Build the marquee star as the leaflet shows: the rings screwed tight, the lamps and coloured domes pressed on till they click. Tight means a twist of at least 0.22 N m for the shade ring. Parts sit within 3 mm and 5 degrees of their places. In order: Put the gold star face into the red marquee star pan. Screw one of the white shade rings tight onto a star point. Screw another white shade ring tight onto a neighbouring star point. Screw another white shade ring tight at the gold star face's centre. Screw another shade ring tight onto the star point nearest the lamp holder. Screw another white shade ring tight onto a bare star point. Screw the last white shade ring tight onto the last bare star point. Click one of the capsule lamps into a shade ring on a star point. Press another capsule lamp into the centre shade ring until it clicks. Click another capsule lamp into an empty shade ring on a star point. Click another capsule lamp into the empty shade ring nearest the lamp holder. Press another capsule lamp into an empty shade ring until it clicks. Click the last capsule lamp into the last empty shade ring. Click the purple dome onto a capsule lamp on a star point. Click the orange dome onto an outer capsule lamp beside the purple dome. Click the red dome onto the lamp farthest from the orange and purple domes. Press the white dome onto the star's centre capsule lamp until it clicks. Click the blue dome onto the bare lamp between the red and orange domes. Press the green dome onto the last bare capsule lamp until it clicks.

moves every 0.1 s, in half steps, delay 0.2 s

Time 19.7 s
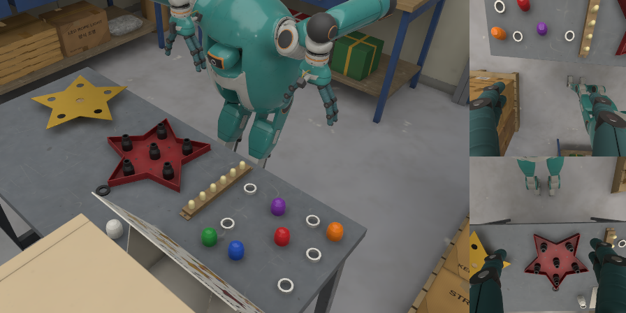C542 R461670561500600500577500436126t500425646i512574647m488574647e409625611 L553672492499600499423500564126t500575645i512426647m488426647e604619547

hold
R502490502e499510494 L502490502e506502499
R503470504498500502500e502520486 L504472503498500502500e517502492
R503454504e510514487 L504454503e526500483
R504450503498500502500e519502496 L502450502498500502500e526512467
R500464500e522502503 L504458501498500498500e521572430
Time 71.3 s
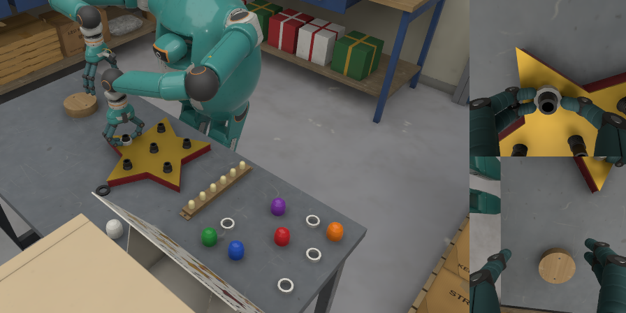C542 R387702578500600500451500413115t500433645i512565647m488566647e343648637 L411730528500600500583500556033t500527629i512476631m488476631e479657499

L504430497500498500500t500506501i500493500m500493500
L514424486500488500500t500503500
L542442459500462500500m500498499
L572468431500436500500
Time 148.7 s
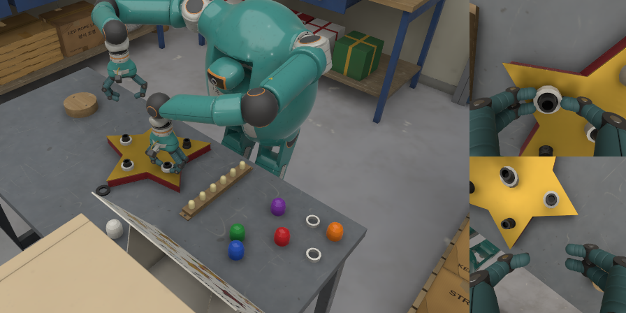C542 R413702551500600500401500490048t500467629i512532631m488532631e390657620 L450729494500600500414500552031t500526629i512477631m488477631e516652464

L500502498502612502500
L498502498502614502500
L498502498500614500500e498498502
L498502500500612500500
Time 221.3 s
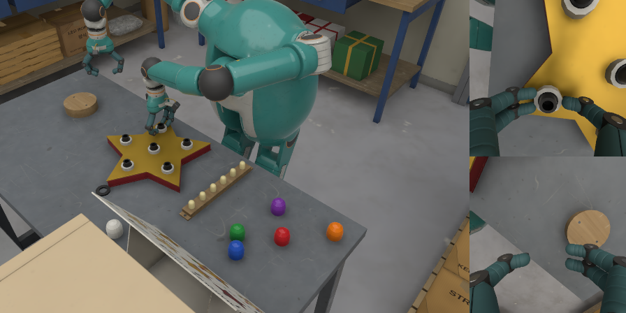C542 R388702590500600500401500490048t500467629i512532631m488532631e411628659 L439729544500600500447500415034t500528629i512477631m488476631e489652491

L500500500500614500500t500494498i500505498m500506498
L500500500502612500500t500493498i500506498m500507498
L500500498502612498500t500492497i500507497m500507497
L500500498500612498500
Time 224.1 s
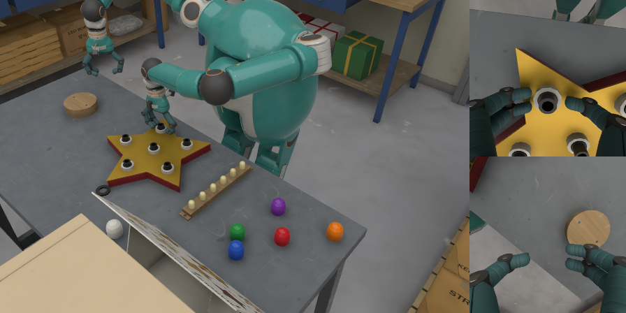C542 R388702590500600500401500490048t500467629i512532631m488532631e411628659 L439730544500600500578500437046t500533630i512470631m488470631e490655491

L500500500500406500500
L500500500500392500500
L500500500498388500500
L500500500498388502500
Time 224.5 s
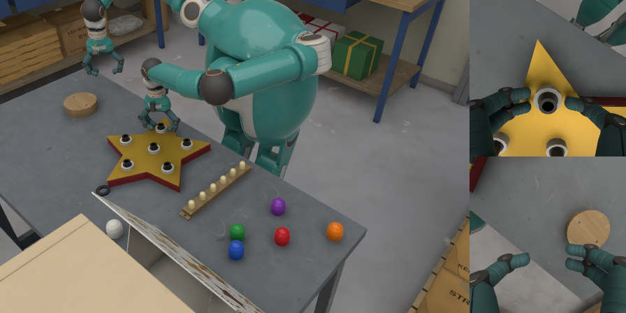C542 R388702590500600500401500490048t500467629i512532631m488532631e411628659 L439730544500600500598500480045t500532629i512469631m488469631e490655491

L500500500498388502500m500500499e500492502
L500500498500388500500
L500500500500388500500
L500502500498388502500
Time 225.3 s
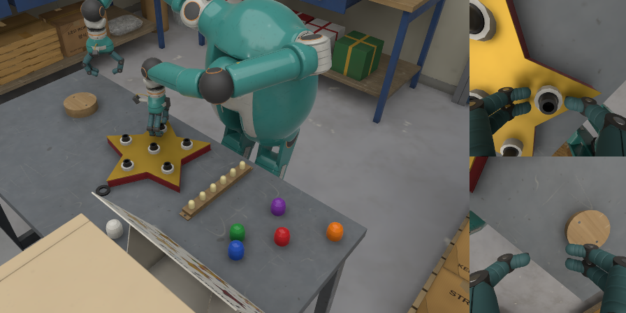C542 R388702590500600500401500490048t500467629i512532631m488532631e411628659 L439730544500600500512500599045t500532629i512469631m488469630e490653491

L500500500498388502500
L500500500498388502500
L500500500500388500500
L500500500500388500500
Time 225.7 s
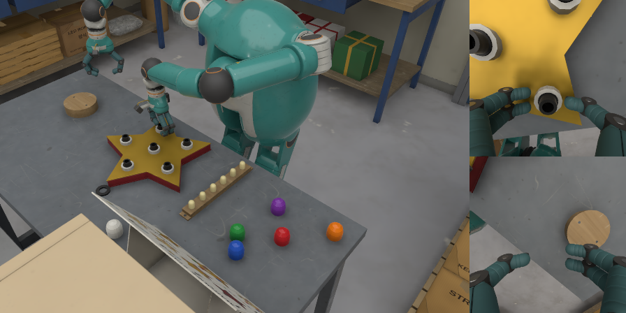C542 R388702590500600500401500490048t500467629i512532631m488532631e411628659 L439730544500600500434500576045t500532629i512469631m488469630e490653491

L500500500498388500500
L500500500498388502500
L500500500500388502500
L500500500500388500500
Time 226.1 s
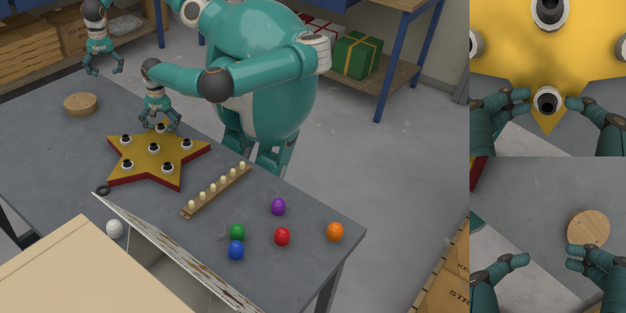C542 R388702590500600500401500490048t500467629i512532631m488532631e411628659 L439730544500600500400500503045t500532629i512469631m488469630e490653491

L500500500500390500500
L500500502498390500500
L500500500498388500500
L500500500498388500500
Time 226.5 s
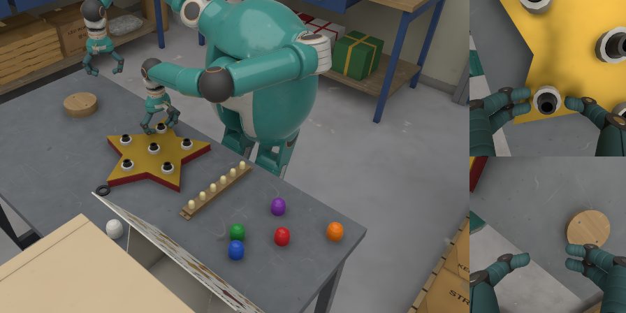C542 R388702590500600500401500490048t500467629i512532631m488532631e411628659 L439730544500600500430500429045t500532629i512469631m488469630e490653491

L500500500500388502500t500494500i500505500m500505500
L500500500500388502500e498490502
L500500500500402500500t500494500i500505500
L498500500500442500500t500499500i500505500m500505500
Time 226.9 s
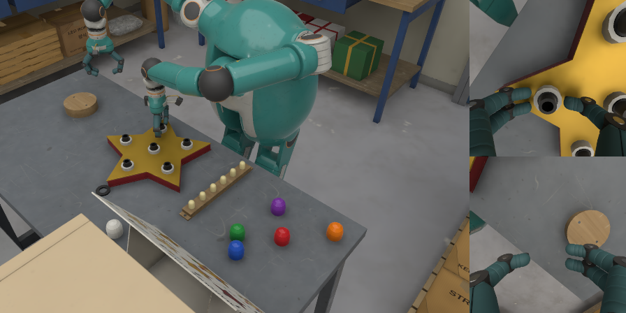C542 R388702590500600500401500490048t500467629i512532631m488532631e411628659 L439730544500600500505500400041t500529630i512471631m488471630e489652492

Lt500502500i500505500m500505501
Li500505500
Li500500499m500505500
L502500500500514500500t500494498i500504498m500503498
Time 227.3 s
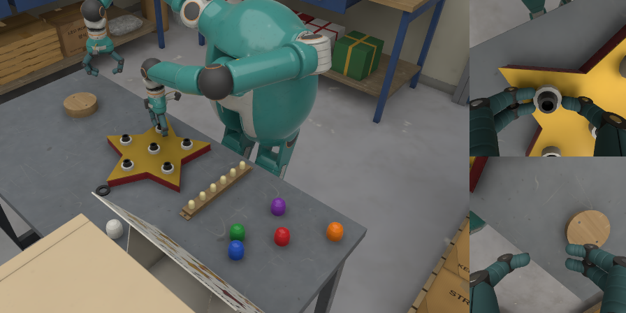C542 R388702590500600500401500490048t500467629i512532631m488532631e411628659 L439730544500600500540500409034t500528630i512476631m488477631e489651492

L502500498500556500500t500487495i500509496m500508496
L502500498500594500500t500482491i500514493m500512493
L502500498500610500500t500483491i500515493m500515492
L502500498500612498500
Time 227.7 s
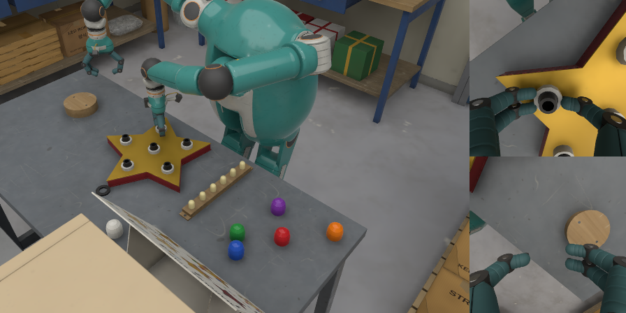C542 R387702590500600500401500490048t500467629i512532631m488532631e411628659 L439730544500600500514500401032t500526629i512477630m488477631e489651492

L502500498500614498500t500482492i500517493m500517492
L502500498500614500500
L502500498500614500500
L501500496500614498500
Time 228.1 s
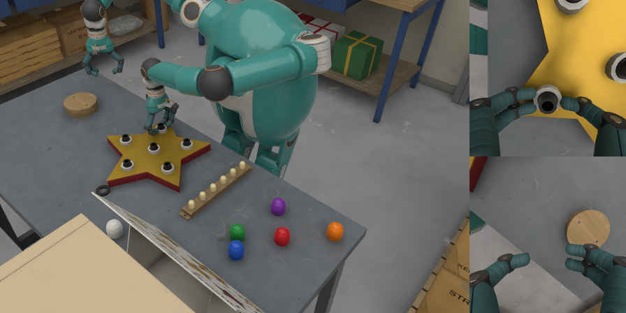C542 R387702590500600500401500490048t500467629i512532631m488532631e411628659 L439730544500600500437500423031t500525629i512477631m488477631e489652492

L501500496502612498500
L501502496502612500500
L501502496500614500500
L501500496500614498500
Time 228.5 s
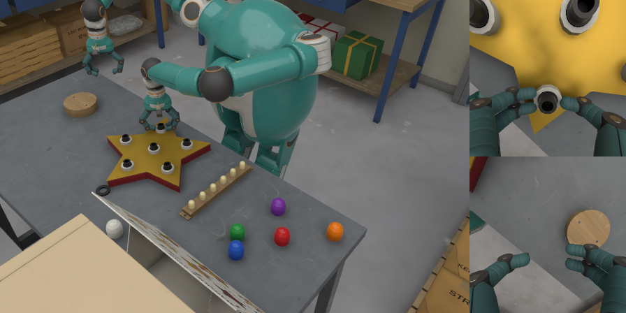C542 R388702590500600500401500490048t500467629i512532631m488532631e411628659 L439730544500600500400500495031t500525629i512477631m488477631e489653492

L499502496500612498500
L499502496502612500500
L499502496502614500500
L499502496500614500500
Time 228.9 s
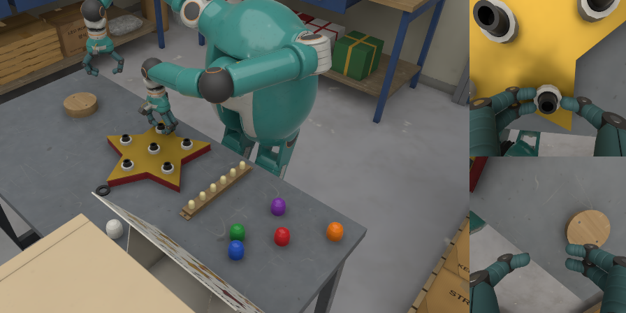C542 R388702590500600500401500490048t500467629i512532631m488532631e411628659 L439730544500600500429500571031t500525629i512477631m488478632e489653491

L496502497500612500500
L496502497500612498500
L496502497500614498500
L496502497500608500500
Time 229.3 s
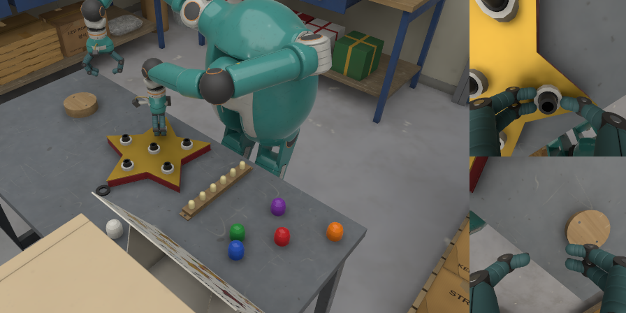C542 R388702590500600500401500490048t500467629i512532631m488532631e411628659 L440730544500600500504500600031t500526629i512477631m488478632e490654491

L498502500502592500500
L498500500502574500500
L498500500500552500500m500517490
L498500500500538500500
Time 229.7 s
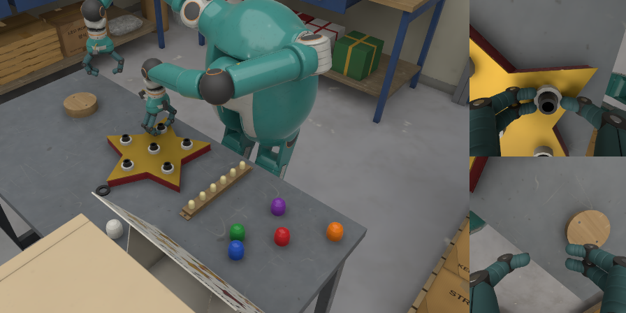C542 R388702590500600500401500490048t500467629i512532631m488532631e411628659 L439730544500600500570500571031t500526630i512477631m488478632e490654491

L498500500500532500500t500483492i500515493m500516491
L498500500500530500500t500482491i500516492m500517490
L498500500500530500500
L498500500500530500500
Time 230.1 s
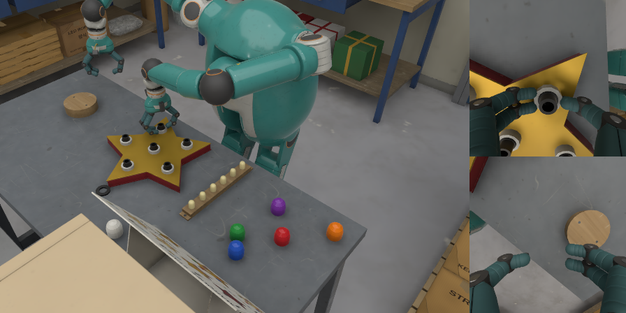C542 R388702590500600500401500490048t500467629i512532631m488532631e411628659 L439730544500600500588500548031t500526630i512477631m488478632e490654491

L498500500500530500500
L498500500500530500500
L498500500500530500500
L498500500500528500500
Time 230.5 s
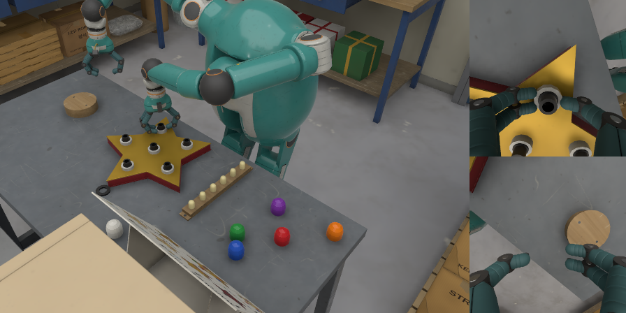C542 R388702590500600500401500490048t500467629i512532631m488532631e411628659 L439730544500600500596500527031t500526630i512477631m488478631e490654491

L500500500500498500500
hold
hold
hold
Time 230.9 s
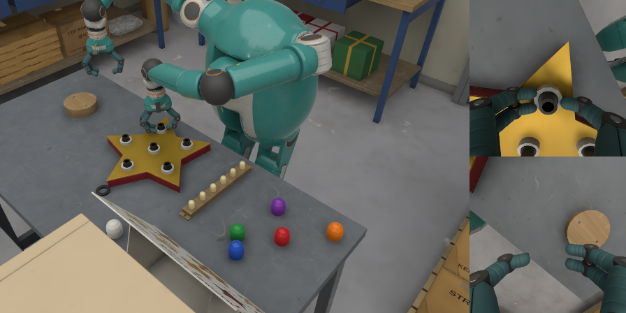C542 R388702590500600500401500490048t500467629i512532631m488532631e411628659 L439730544500600500598500519031t500526630i512477631m488478631e490654491

hold
L500500500500510500500
L500500500500520500500
L500500500500516500500
hold
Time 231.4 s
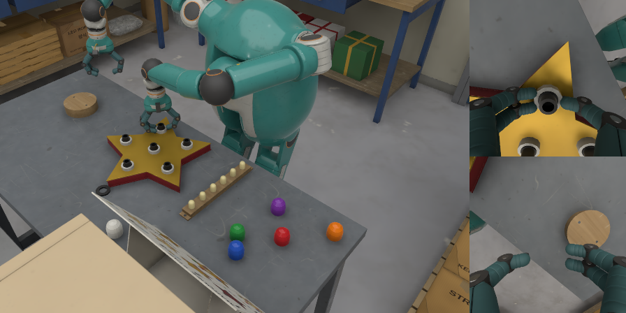C542 R388702590500600500401500490048t500467629i512532631m488532631e411628659 L439730544500600500599500515031t500526630i512477631m488478631e490654491

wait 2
Rt500495506i500505506m500505506
Rt500484514i500518514m500518514
Rt500471516i500532516m500532516
Rt500465510i500535510m500535510
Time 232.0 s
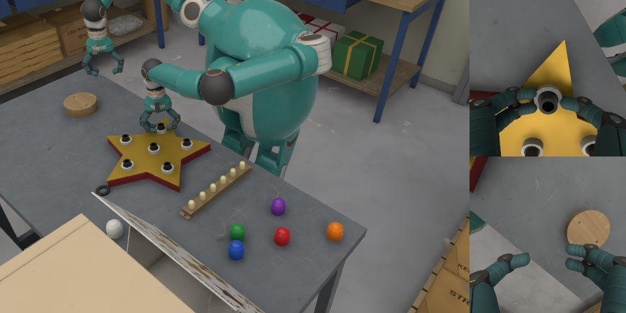C542 R388702590500600500401500490050t500466630i512533632m488533632e411628659 L439730544500600500599500511031t500526630i512477631m488478631e490654491

hold
Rt500485500i500512500m500512500
hold
Rt500498500i500501500m500501500
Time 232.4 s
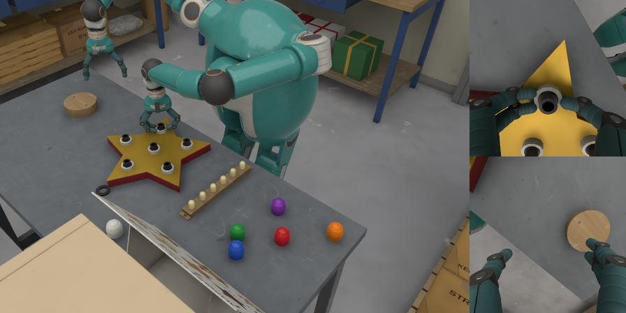C542 R388702590500600500401500490123t500430646i512571647m488570647e411628659 L439730544500600500599500511031t500526630i512477631m488478631e490654491

R502500498500498500500t500505500i500495500m500496500 Lt500486494i500513495m500513492
R520502484500490500500t500512500i500487500m500488500 Lt500495499i500505499m500505498
R540504469500480500500 Lt500501500i500499500m500499500
R563506452500470500500t500509499i500490499m500489499 Lt500502500i500498500m500498500
R579508440500462500500t500507499i500490499m500490499 L500498502t500503500i500496500m500496500
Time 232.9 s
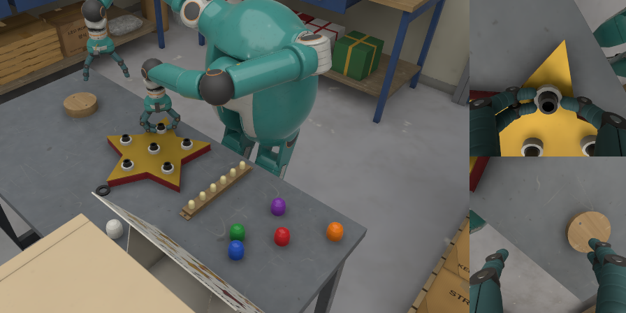C542 R389702588500600500401500487121t500430646i512569647m488569647e410629658 L439730544500600500599500511031t500526630i512477631m488478631e490654491

R585510433500458500500t500506500i500489500m500489500 L500478500t500504500i500496500m500495500
R588510431500456500500t500506500i500488500m500488500 L500454500t500508501i500492499m500490499
R590510431500456498500t500506500i500487500m500487500 L503434496t500505500i500494499m500492499
R591510433500456498500t500507500i500488500m500488500 L511428491500498500500t500502499m500495499
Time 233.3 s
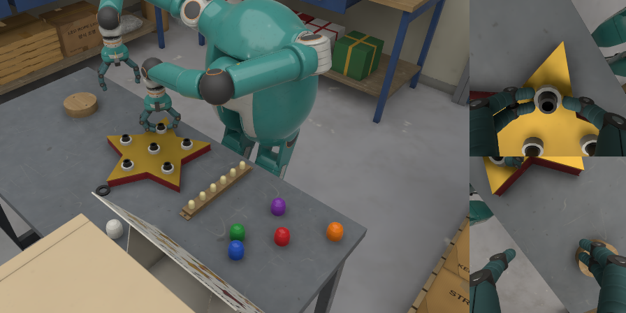C542 R405704577500600500408500461097t500441646i512555646m488555646e401641651 L439728544500600500600500510038t500529630i512474631m488474632e490653491

R589510433500456500500t500508500i500488500m500488500 L534436468500486500500
R590510431500456500500t500509500i500488500m500488500 L562452446500474498500
R590510431500456498500t500509500i500488500m500488500 L580470428500468498500m500501500
R589510433500456498500t500509500i500488500m500488500e501520369 L589482423500466498500
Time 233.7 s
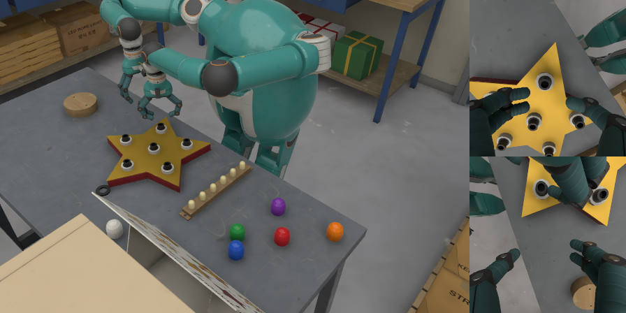C542 R423706562500600500425500433075t500449646i512541647m488541647e392658629 L442714541499600500599501514049t500533629i512468631m488467631e493645486

R591512437500456500500t500509500i500488500m500488500e511502370 L587486421500464500500
R594516442500452502500t500511500i500495500m500495500e523504372 L582482416502462498500
R596520444497448506500t500512500i500495500m500495500e531494373 L580480412506458497500
R598524448495446509500t500512500m500497500e543494374 L576476409511456495500
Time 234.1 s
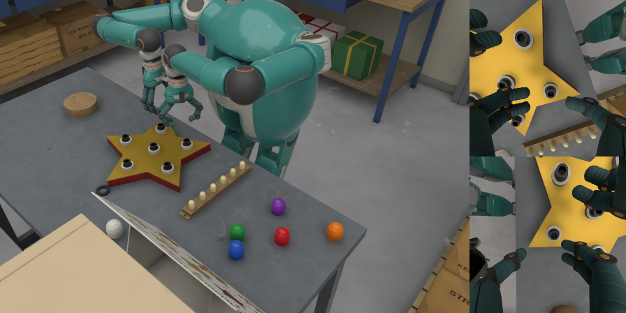C542 R441707546502600501448502414051t500459646i512527647m488527647e391664600 L462710526498600497593502536048t500533629i512468631m488468631e509640470

R599530452494442513500t500502500i500499500m500499500e555504376 L575474407515454494500
R595536452493442519500t500508498i500492498m500492498 L576468411519452494500
R494500497498502500500t500503500i500502500m500502500 L501502508502502498500
R497494492t500503500 L505504509
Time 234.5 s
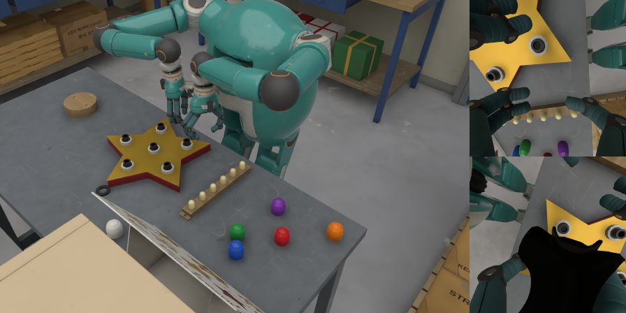C542 R460707533508600503475505403034t500472646i512523647m488523647e398663577 L479710509497599490583508555048t500533629i512468631m488468631e528637460

R498494488500502502500
hold
hold
L512504487
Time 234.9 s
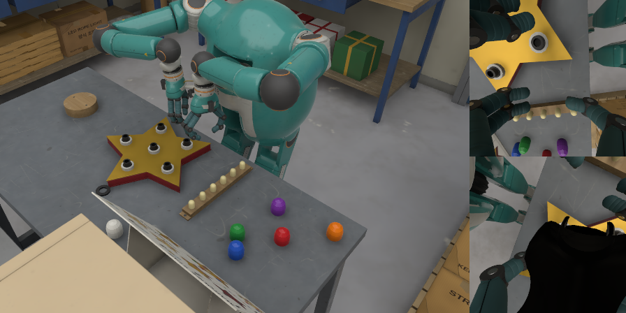C542 R460707533509600502475504403032t500474646i512524646m488524646e398663577 L479710510498599489584508554048t500533629i512468631m488468631e528637460

L528506471
L544506457502498500500
L553504448504492503500
L563496438504480503500
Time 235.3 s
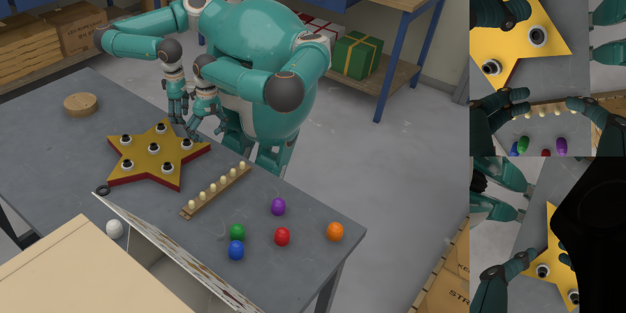C542 R460707532508600502475504403033t500474646i512524647m488525646e398663576 L482710507499599490583507555048t500533629i512468631m488468631e532637458

L574488429504470501500e625484486
L580484426504464499500e633478497
R504500499500498500500t500503500i500498500m500497500 L583482424504460499500e634482509
R520504486500490502500t500505499i500497499m500497499 L583482424504460499500e632484521
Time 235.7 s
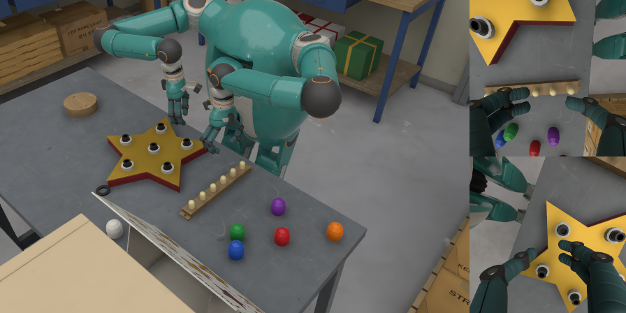C542 R459707532508600502475504403033t500474646i512524647m488525646e398663577 L495710494499600492575506566048t500533629i512468631m488468631e554636454

R542510471500478502500t500502500i500498500m500498500 L585484424504460499500
R569512453499466504500t500505498i500496499m500496499 L585482422504460501500
R586516441499456504500t500499500i500500501m500500501 L583482424504460501500
R595516436497452504500 L583482424504460501500
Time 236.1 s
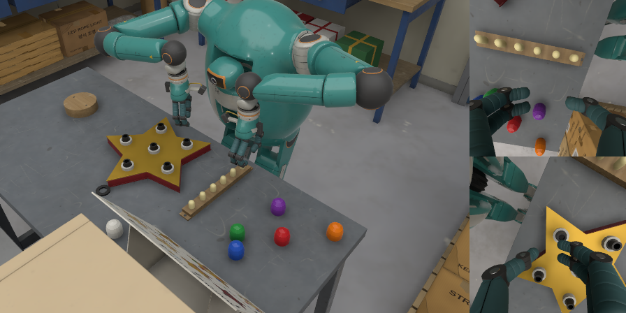C542 R464708529507600502482504402028t500478645i512522646m488522646e401663571 L513706478501600496553503585048t500533629i512468631m488468631e583633458

R595518436496452503500t500498501 L583486424502460500500
R595520436496452503500 L581488424502462500500
R595522436496452503500 L578492428504464501500
R593526438496452503500 L560502445502472502500
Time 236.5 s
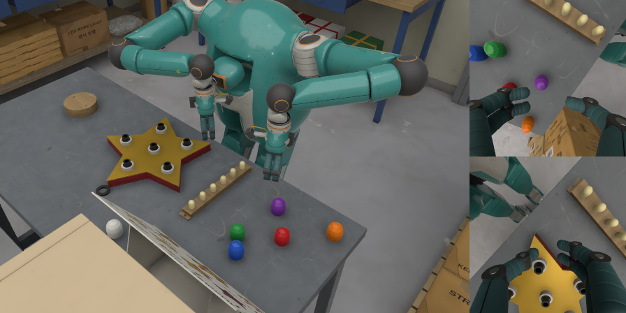C542 R483711516503600504516503401028t500477645i512522647m488522647e418664551 L531702461501600499525501597048t500533629i512468631m488468631e604631469

R584528442494454501500 L539510465500480500500
R562530458496466501500 L518508484
R538528473496480499500
R516518488 L498500500
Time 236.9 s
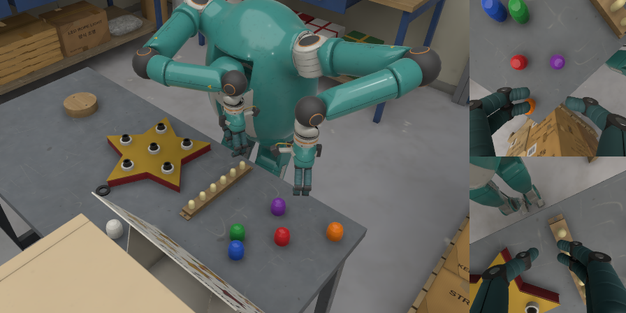C542 R503717503500600502550502413028t500477645i512523647m488522647e439664538 L544702449500600501504499600048t500533629i512468631m488468631e613630476

R504506497498498500500
hold
hold
hold
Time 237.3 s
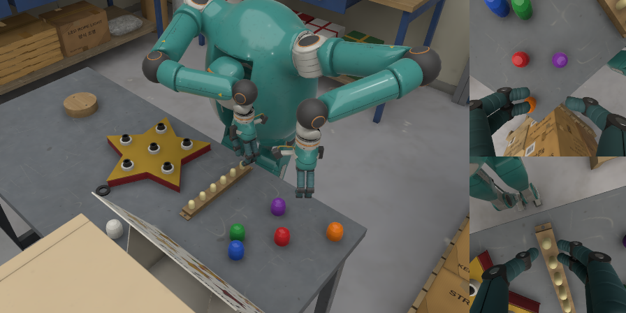C542 R508721499499600501557501418028t500477645i512523647m488522647e444665536 L545703448500600501503499600048t500533629i512468631m488468631e613630476

hold
hold
R497516504500500498500
R497530508498500498500t500504500i500495499m500495499
R499534506t500505500i500494499m500494499
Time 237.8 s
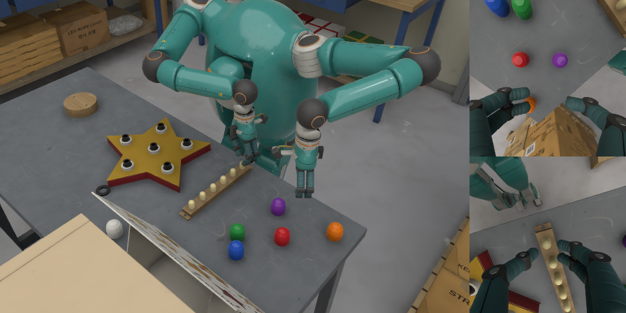C542 R508721499499600500557501418028t500477645i512523647m488522647e444665536 L545703448500600501503499600048t500533629i512468631m488468631e613630476

R500530502i500494500m500494500
R500518500t500505500i500495500m500495500
R500506500t500505500i500496500m500496500
Rt500505500i500495500m500495500
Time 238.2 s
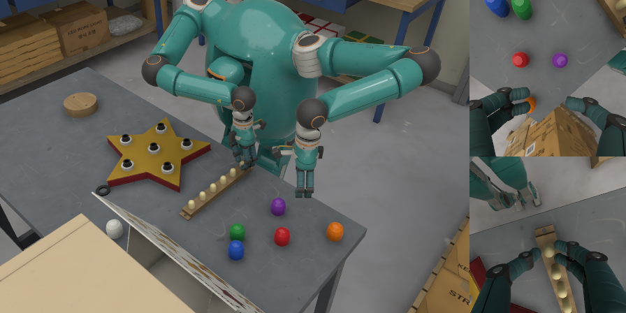C542 R507728500500600500557500418018t500482645i512517647m488517647e443669537 L545703448500600501503499600048t500533629i512468631m488468631e613630476

Rt500505500i500495500m500495500
Rt500500501i500495500m500495500
Rt500501499i500499499m500499499
R500498500t500512494i500491496m500492496
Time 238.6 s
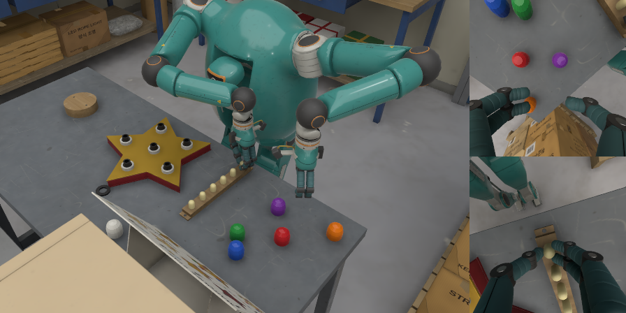C542 R507728500500600500557500418010t500486646i512513647m488513647e443669537 L545703448500600501503499600048t500533629i512468631m488468631e613630476

R500480500t500523488i500484493m500485493
R496456501t500529483i500478489m500480490
R474438513t500526485
R450432526502500500500i500478489
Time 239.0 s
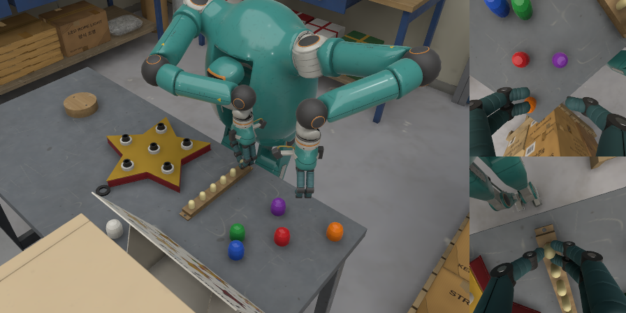C542 R507725500500600500557499418006t500488644i512512646m488511646e443669537 L545703448500600501503499600048t500533629i512468631m488468631e613630476

R422446538t500524486m500480490
R403466548
R394482553e401490562
R394490555 L500500500
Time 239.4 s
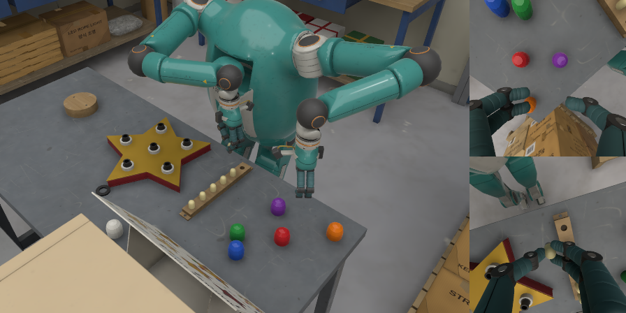C542 R495712506500600500557500418005t500489644i512512646m488511646e433663541 L545703448500600501503499600048t500533629i512468631m488468631e613630476

R394498555
R398502553
R422512542
R450518526
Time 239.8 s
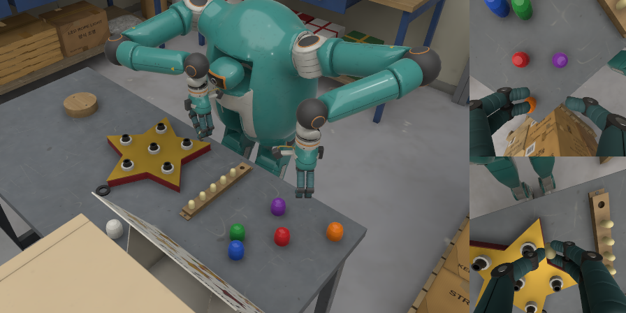C542 R472711518500600500557500418005t500489644i512512646m488511646e412662556 L545703448500600501503499600048t500533629i512468631m488468631e613630476

R476512511
R494504503
hold
hold
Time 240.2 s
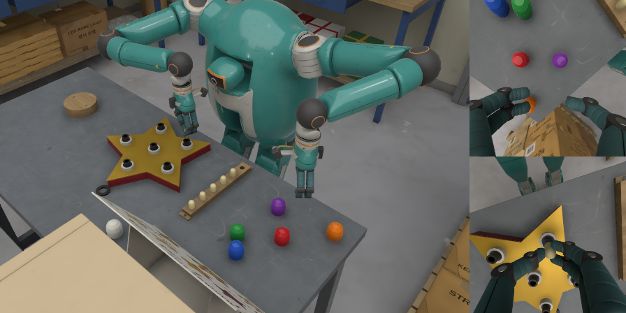C542 R463713523500600500557500418005t500489644i512512646m488511646e404663567 L545703448500600501503499600048t500533629i512468631m488468631e613630476

hold
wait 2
R496500501491500493500
R492504503483500488500t500524487i500477489
R493516505487500492500
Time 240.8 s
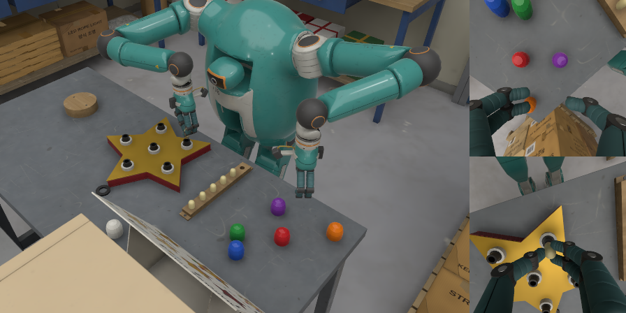C542 R463713523500600500557500418005t500489644i512512646m488511646e404663567 L545703448500600501503499600048t500533629i512468631m488468631e613630476

R498524502494500497500
R500528498
R500526498
R500524500
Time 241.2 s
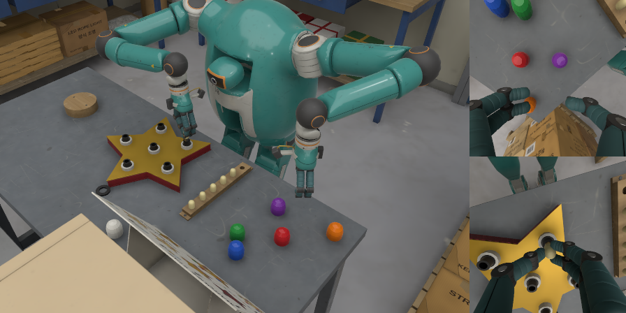C542 R462717524506600492557490419005t500489644i512512646m488510646e400667573 L545703448500600501503499600048t500533629i512468631m488468631e613630476

R500524502
hold
R500522500t500524486i500479490
hold
